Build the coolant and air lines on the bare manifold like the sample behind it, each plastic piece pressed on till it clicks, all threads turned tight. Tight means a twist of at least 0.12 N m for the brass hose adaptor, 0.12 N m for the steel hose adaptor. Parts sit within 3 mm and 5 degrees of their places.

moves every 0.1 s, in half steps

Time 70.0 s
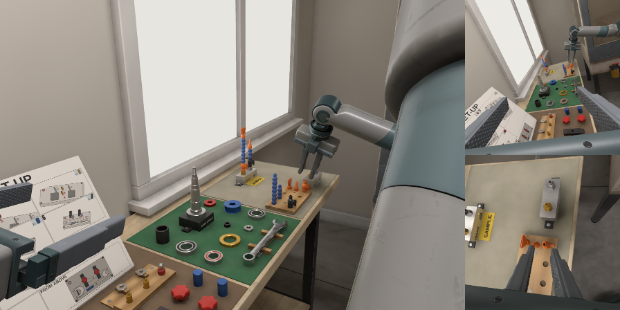C518 R560608527488590543587530461030e643568464 L448548351525522594594519471128e502562251

R468502429529384482500e596458518
R469504426529384482500e588448524
R468508425529384482500e579442530
R470508424529386482500
R472510429526396484500
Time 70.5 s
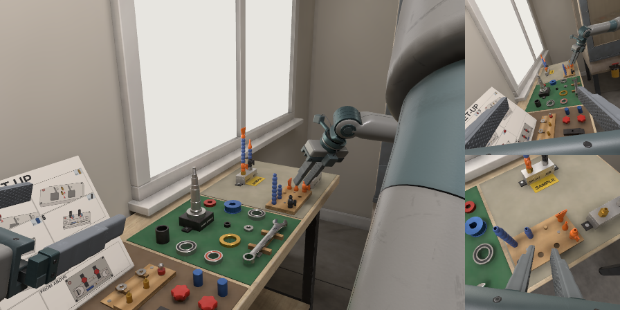C518 R553609511463583541586515548030e662558469 L448548351525522594594520471128e502562251

R478508437522408486500
R482506451517428490500
R488504464514446492500
R494502481507468497500
R499500492
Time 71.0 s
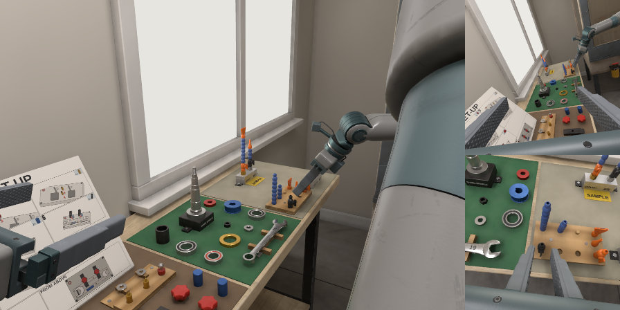C518 R549611500451582529551500586030e667549475 L448548351525522594594519471128e502562251

hold
hold
R495514502
R486530508
R475548513
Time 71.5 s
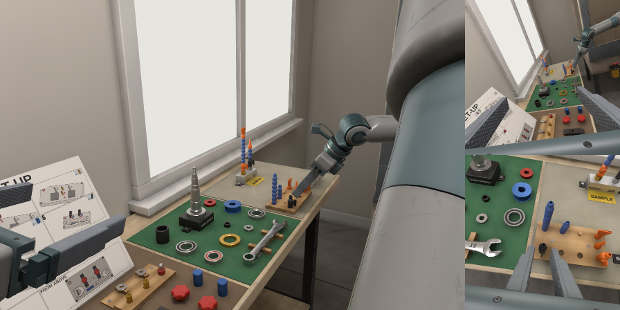C518 R548613501450582528550500587030e666550475 L448547351525522594594520471128e502562251

R473554517
R476550515
R482538513
R492522506
hold
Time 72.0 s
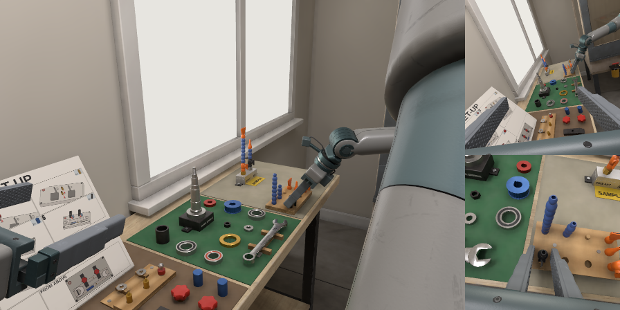C518 R543623504450582528550500587030e660555473 L448548351525522594594519471128e502562251

R502502499
hold
R502498499500502500470
hold
hold
